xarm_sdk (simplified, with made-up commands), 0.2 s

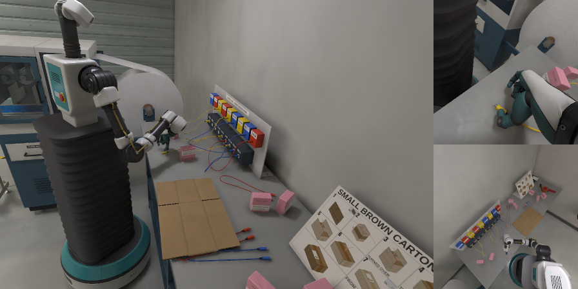R 318 -201 34, -20 5 -98, 21 98 0, 38, tips 15 11 114, 15 83 114, 6 44 75, -10 40 66, -21 39 59. Base. Camera -519 -1193 764, 72 51 -47, 61 -79 9
arm.set_servo_cartesian([318.4, -200.5, 33.7, 179.9, -12.0, 167.7])
arm.set_gripper_position(333)
arm.move_thumb(14.6, 11.0, 113.6)
arm.move_index(15.3, 83.3, 114.5)
arm.move_middle(6.1, 44.0, 74.7)
arm.move_ring(-9.9, 40.0, 65.6)
arm.move_little(-21.4, 39.1, 59.4)
base.move(0.0, 0.0, 0.0)

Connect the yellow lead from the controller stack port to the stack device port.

arm.set_servo_cartesian([320.7, -216.3, 37.8, 179.8, -15.0, 167.5])
arm.set_gripper_position(200)
arm.move_thumb(16.6, 21.5, 106.6)
arm.move_index(16.3, 71.3, 107.5)
arm.move_middle(6.1, 44.0, 74.8)
arm.move_ring(-9.4, 39.9, 65.5)
arm.move_little(-21.2, 39.2, 59.5)
base.move(0.1, 0.2, 0.0)
